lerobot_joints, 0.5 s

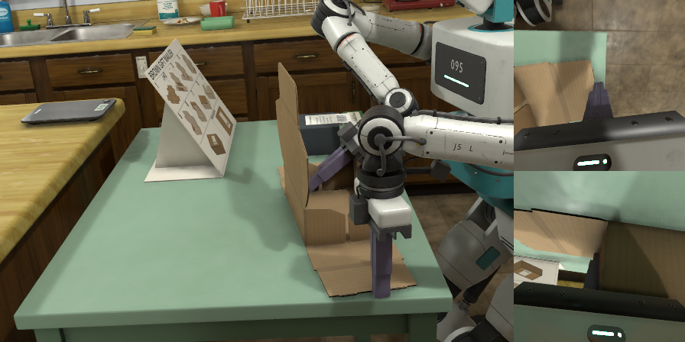R joints 112 2 -117 118 -127 87 -50, 483 -6 20, 79 -8 -60, 11 99 1, 3. L joints 91 63 -83 88 90 -98 20, 486 400 13, 1 1 -100, 9 100 1, 0. Torso joints 200. Base. Camera 803 1156 557, -17 -91 -38, -97 21 -8
{"right_j1.pos": 112.0, "right_j2.pos": 2.0, "right_j3.pos": -116.6, "right_j4.pos": 118.2, "right_j5.pos": -127.1, "right_j6.pos": 87.2, "right_j7.pos": -50.2, "right_grip.pos": 2, "left_j1.pos": 90.8, "left_j2.pos": 62.8, "left_j3.pos": -82.8, "left_j4.pos": 88.3, "left_j5.pos": 89.7, "left_j6.pos": -97.8, "left_j7.pos": 20.3, "left_grip.pos": 0, "t1.pos": 200.4, "forward.pos": 0.0, "left.pos": 0.0, "turn_left.pos": 0.0}

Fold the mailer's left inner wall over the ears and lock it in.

{"right_j1.pos": 110.8, "right_j2.pos": 1.2, "right_j3.pos": -117.6, "right_j4.pos": 116.9, "right_j5.pos": -127.1, "right_j6.pos": 86.8, "right_j7.pos": -49.8, "right_grip.pos": 0, "left_j1.pos": 90.3, "left_j2.pos": 63.8, "left_j3.pos": -77.4, "left_j4.pos": 78.3, "left_j5.pos": 103.1, "left_j6.pos": -99.4, "left_j7.pos": 11.6, "left_grip.pos": 0, "t1.pos": 199.5, "forward.pos": -0.1, "left.pos": -0.1, "turn_left.pos": 0.0}
